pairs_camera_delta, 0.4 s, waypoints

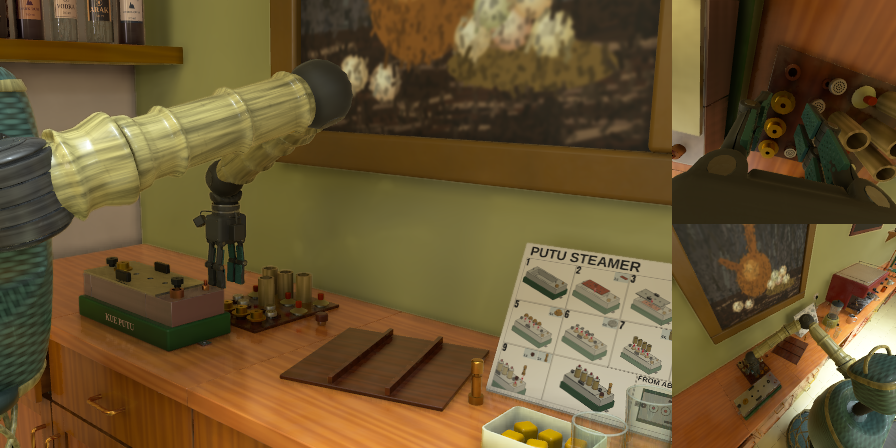R -253 122 1708, -2 98 18, 68 -12 73, 42. Base. Camera 536, 1 -98 -19

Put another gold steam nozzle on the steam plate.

position x=-1 y=+52 z=+8 rotation rx=+0.2 ry=+0.0 rz=-0.2 | base forward=+0 left=+0 turn_left=+0.0
